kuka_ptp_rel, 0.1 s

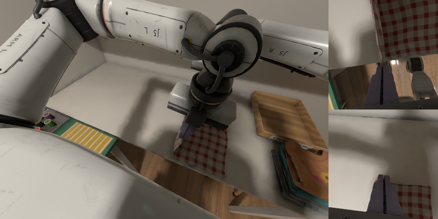R joints 100 6 -92 74 -100 78 -109, 588 41 969, 39 9 -92, 0 -100 -9, 2. L joints 110 17 -92 115 -70 92 -84, 318 42 967, 0 11 -99, -1 -99 -11, 2. Torso joints 314. Base. Head 24 49. Camera 141 32 1280, 60 26 -76, 41 -91 0

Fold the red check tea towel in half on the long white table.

R: PTP_REL {A1 -0.02, A2 -0.77, A3 -0.03, A4 -0.11, A5 -0.35, A6 -0.44, A7 -0.04}
R: GRIP(0.0)
L: PTP_REL {A1 0.15, A2 1.21, A3 -0.07, A4 0.99, A5 -0.05, A6 -0.27, A7 0.60}
L: GRIP(0.0)
SET_base({forward 0.0, left 0.0, turn_left -0.67})
